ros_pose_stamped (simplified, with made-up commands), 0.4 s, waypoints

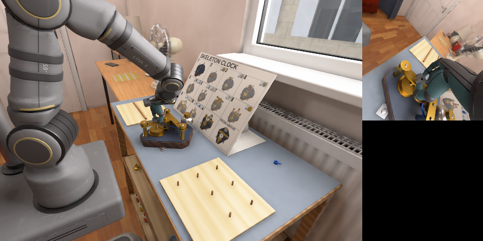R 364 136 82, 0 0 -100, 0 100 0, 11, tips 14 22 90, 14 55 92, 5 37 57. Base. Camera 154 -435 428, 41 76 -50, 88 -47 1
pose: {position: {x: 0.3642, y: 0.1356, z: 0.0817}, orientation: {x: -0.001, y: 1.000, z: 0.000, w: 0.000}}
gripper: {position: 0.0110}
thumb: {thumb_x: 0.0142, thumb_y: 0.0224, thumb_z: 0.0904}
index: {index_x: 0.0144, index_y: 0.0553, index_z: 0.0919}
middle: {middle_x: 0.0053, middle_y: 0.0369, middle_z: 0.0566}
base: {forward: 0.0000, left: 0.0000, turn_left: 0.000}

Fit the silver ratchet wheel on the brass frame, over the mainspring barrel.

pose: {position: {x: 0.3641, y: 0.1353, z: 0.0783}, orientation: {x: 0.000, y: 1.000, z: 0.002, w: 0.000}}
gripper: {position: 0.0079}
thumb: {thumb_x: 0.0141, thumb_y: 0.0243, thumb_z: 0.0899}
index: {index_x: 0.0145, index_y: 0.0512, index_z: 0.0903}
middle: {middle_x: 0.0053, middle_y: 0.0369, middle_z: 0.0562}
